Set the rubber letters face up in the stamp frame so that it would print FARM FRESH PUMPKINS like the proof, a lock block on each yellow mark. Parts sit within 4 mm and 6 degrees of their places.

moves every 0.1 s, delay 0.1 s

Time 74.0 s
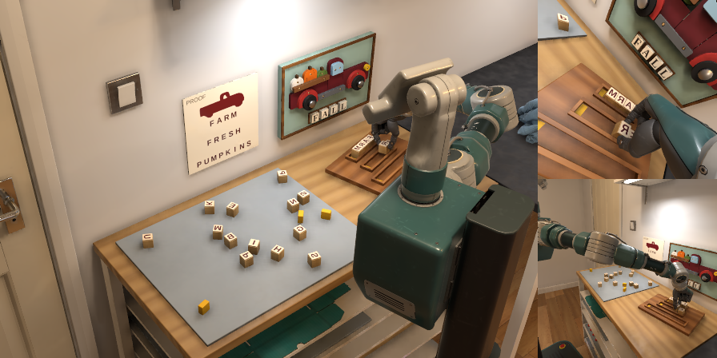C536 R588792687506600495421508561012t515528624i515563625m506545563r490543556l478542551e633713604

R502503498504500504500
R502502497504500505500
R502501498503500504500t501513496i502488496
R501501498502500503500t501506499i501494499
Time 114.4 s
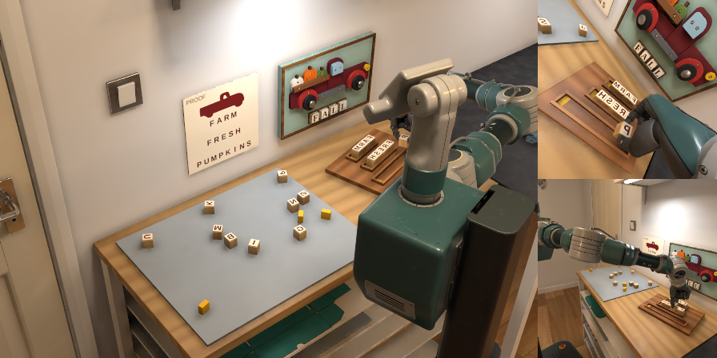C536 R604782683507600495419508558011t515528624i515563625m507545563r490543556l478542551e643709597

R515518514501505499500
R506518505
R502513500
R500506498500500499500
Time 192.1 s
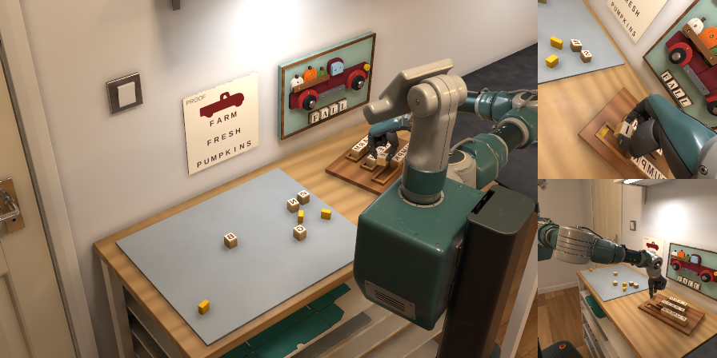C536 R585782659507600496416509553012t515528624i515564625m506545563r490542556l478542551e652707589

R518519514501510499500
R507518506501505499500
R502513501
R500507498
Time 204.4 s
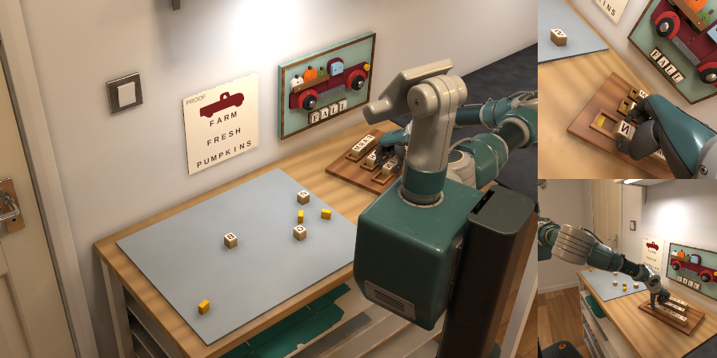C536 R588794661498600500423498563021t515521624i515572625m507543569r490540561l478540554e652707589

R499493498m499500505r500500502
R499484498m500500502r500500502l501500504
R493478495500503500500m500500502r500499503l500500502
R482476490500507500500r500500502
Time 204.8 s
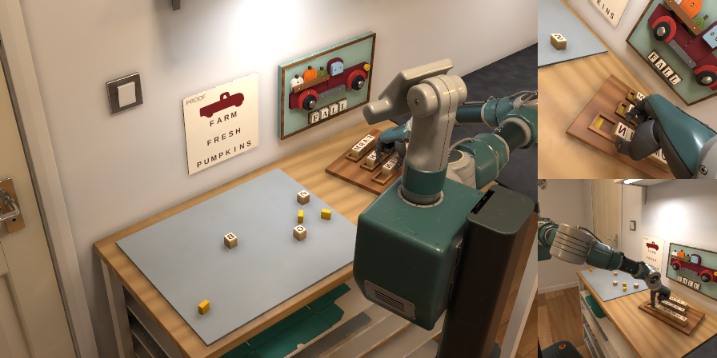C536 R586788660497600500424498565022t515521624i515573625m506543573r490540564l479539559e654706587

R476482487500509499500r500500502
R476491487500510499500
R478497488500510500500
R479498489500510500500
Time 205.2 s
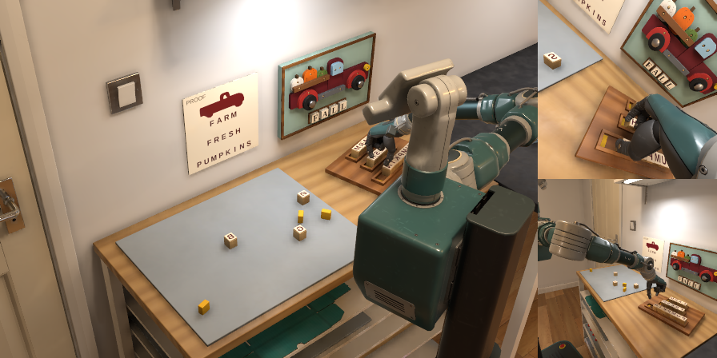C536 R577784656498600500433499574022t515521624i515573625m506543574r490540566l479539559e653704588

R475499487500514500500
R467500483500519500500
R462499480500524500500
R459499480500528500500
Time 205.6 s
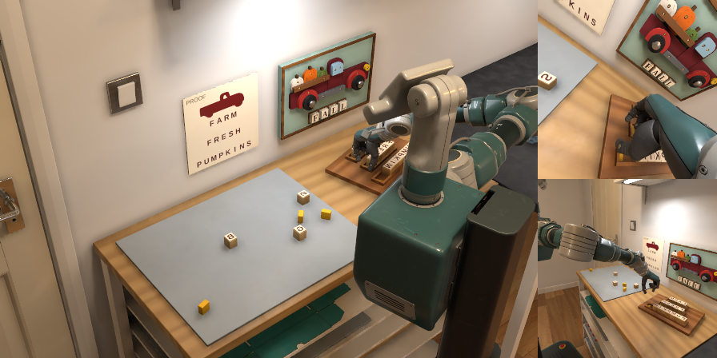C536 R564784649499600500455500589022t515521624i515573625m506543574r490540566l479539559e647707594

R458499480501532500500
R457499479501535500500
R458499479500538499500e437515533
R459499478500540499500
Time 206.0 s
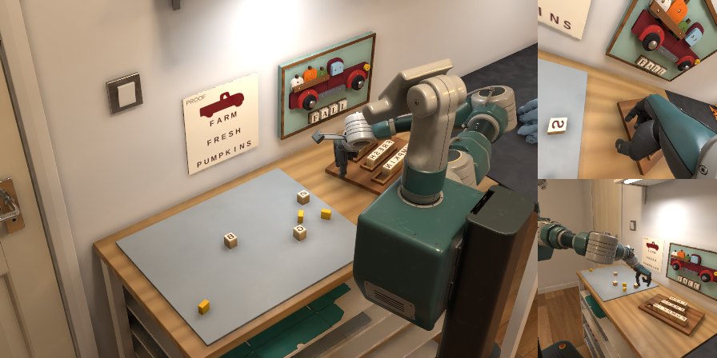C536 R546784641499600500503500600022t515521624i515573625m506543574r490540566l479539559e627714607

R460499479500542499500
R463501479499542500500
R467502481499539500500
R474504485499533499500e446513501
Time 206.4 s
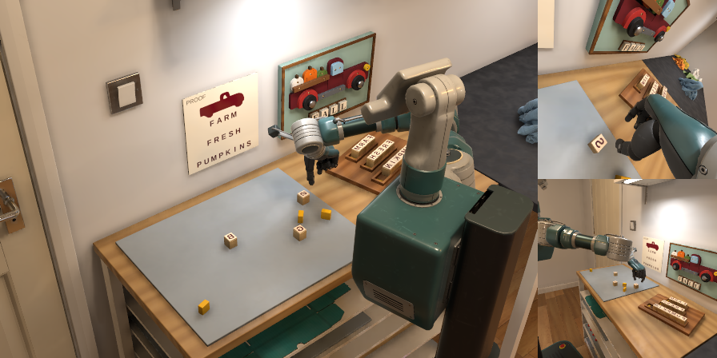C536 R530784634500600500559500581022t515521624i515573625m506543574r490540566l479539559e597721615

R482507489500524499500e463508499
R491510494500513500500
R497509497500505500500
R500505498
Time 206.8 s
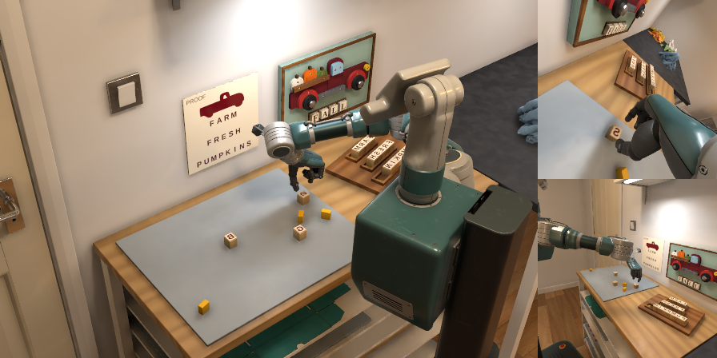C536 R525787631501600500576500565022t515521624i515573625m506543574r490540566l479539559e586724614

hold
hold
hold
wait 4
R500506500500501500500
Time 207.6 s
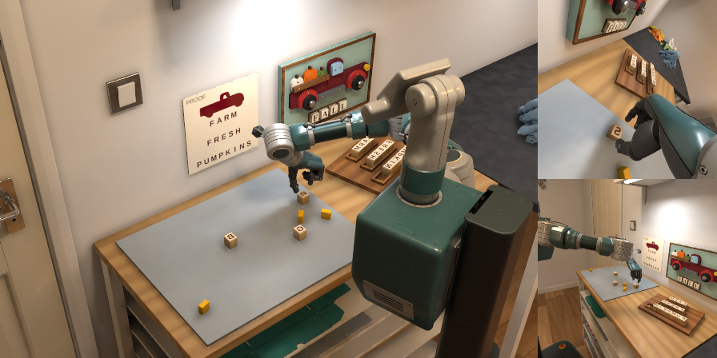C536 R525788631501600500576500565022t515521624i515573625m506543574r490540566l479539559e586724614

R500512501
R501516501
R501515500t500503500i500497500
R500512499t500505500i500495500
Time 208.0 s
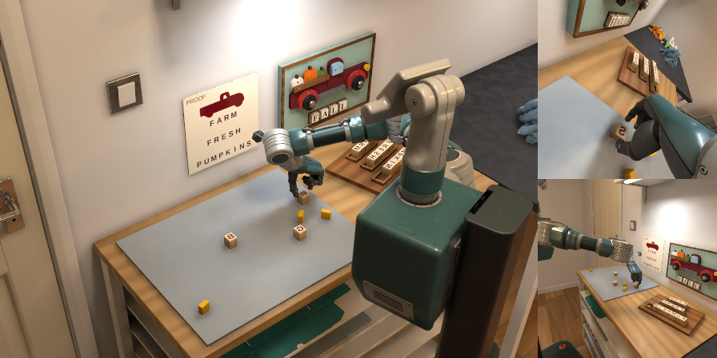C536 R525794632501600499576500564021t515521624i515572625m506543574r490540566l479539559e585727614

R500508498i500495500
R500504498t500504500i500494500
Rt500504500i500494500
Rt500504500i500494500
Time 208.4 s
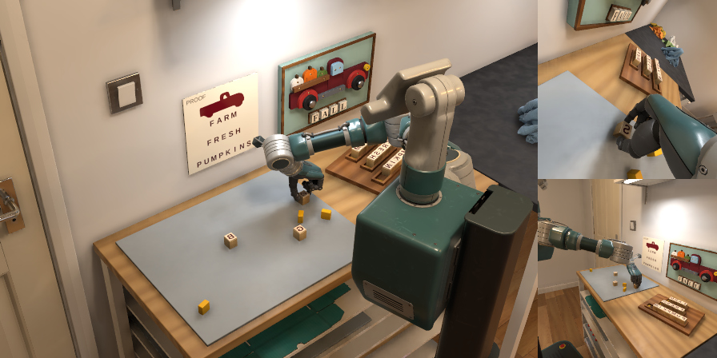C536 R525797632500600500576500565013t515527624i515566626m506543574r490540566l479539559e585728613

R500499499t499500500i500498500
Rt500505499i501493498m500500499r500500499
Rt501511497i502488496m500500497r500500497l501500498
R500498499t502515496i502486495
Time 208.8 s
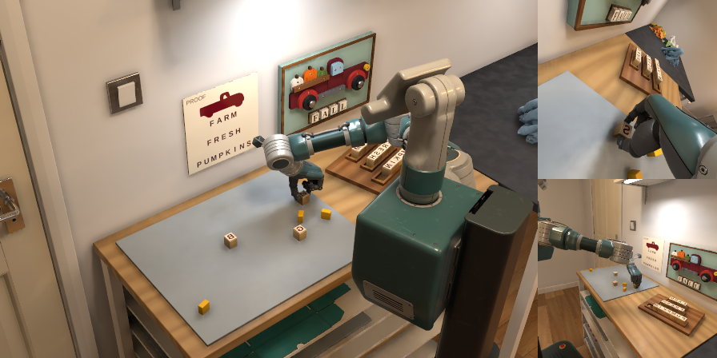C536 R525797632500600500576500565012t515527624i516564625m506543573r490540565l479539559e585728613

R500490498m500500497r500500497l501501497
R500481498t502515496i502486496m500500497r500500497
R502474499500499500500t501515496m500500497r500500497l500500498
R507471501500495500500m500500497r500500497l500500498
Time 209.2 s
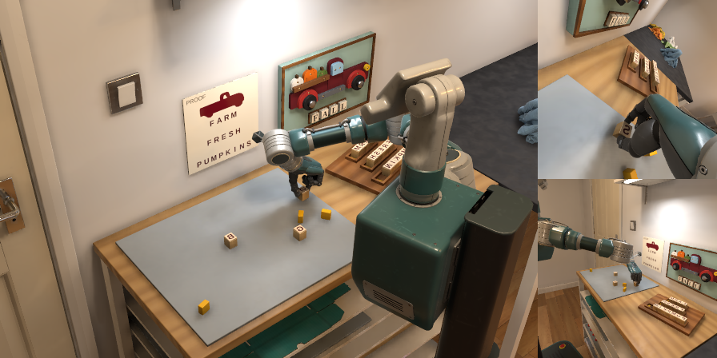C536 R525790632501600500576500565011t515528624i516564625m506544569r490540561l479540556e586725614

R519474507499483501500
R533480513499472501500m500500497r500501497l500501498e555479501
R542488516498465500500e569480495
R544494516498461500500m500500497l500501498e573482487
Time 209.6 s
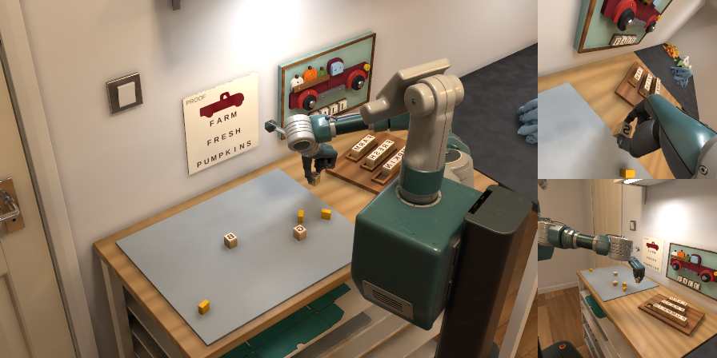C536 R537781637500600498548502588011t515528624i516563625m506544566r490541558l479540553e607718614

R544498517498460500500m500500497r499501498l500501498
R544499517498460500500
R544499517498461499500
R544499516499461499500m500502499r500502499
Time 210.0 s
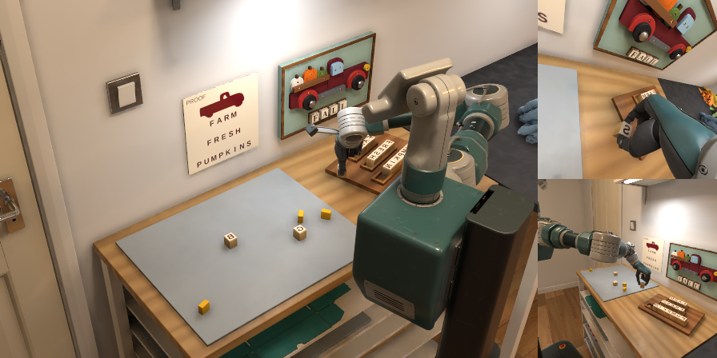C536 R556781644502600495492505600011t515528624i516563625m506544563r490542556l478541551e636711602

R541500515498462500500
R539500515498464500500
R532499513499471500500
R524500510500478500500
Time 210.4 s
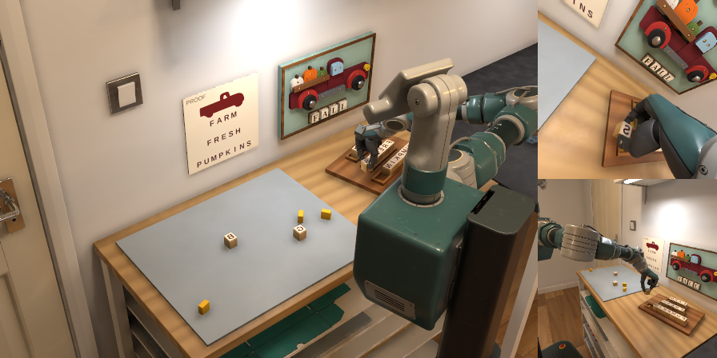C536 R572781650505600495444507583012t515528624i516564625m506545562r490543556l478541551e651705590

R518502507500482499500
R517502506500484499500
R516508505500485500500
R515516504500487500500
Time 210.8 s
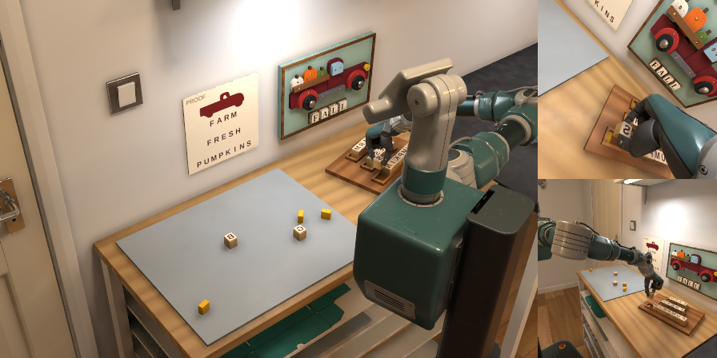C536 R580783653507600497426507567012t515528624i516564625m506545562r490543556l478541551e653704588

R509519502500492499500
R503516500500496499500
R500509498
R500503498
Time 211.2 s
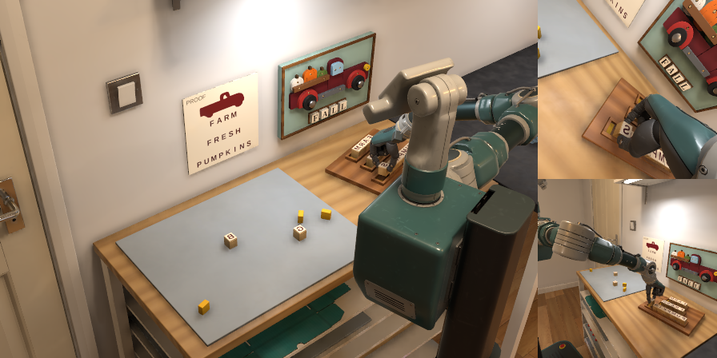C536 R583790654508600497421508561012t515528624i516564625m506545562r490543556l478541551e652704589

hold
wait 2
Rt503515496
R499499498
R498499498
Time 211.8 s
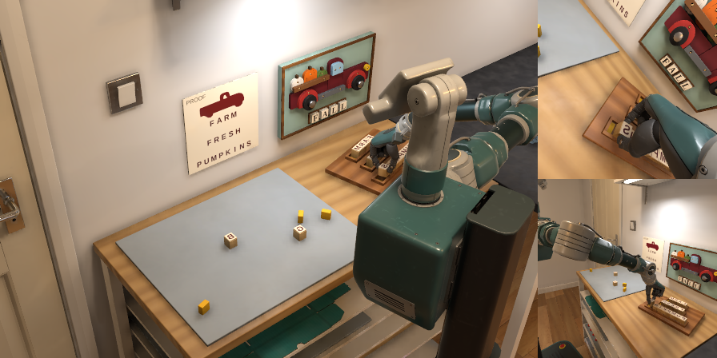C536 R583790654508600497421508561012t516528624i516564625m506545562r490543556l478541551e652704589

hold
hold
hold
R500500499
R501501501
